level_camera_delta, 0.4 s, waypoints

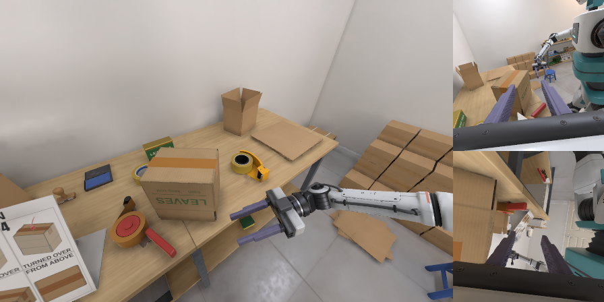R 33 447 204, -94 23 -25, 26 0 -97, 60. L -456 215 171, 94 22 25, 26 0 -97, 60. Base. Camera 589, 0 63 78, 100 0 0

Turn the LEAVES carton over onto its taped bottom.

R502501501500500500500 L502500502499501500500 B560494385
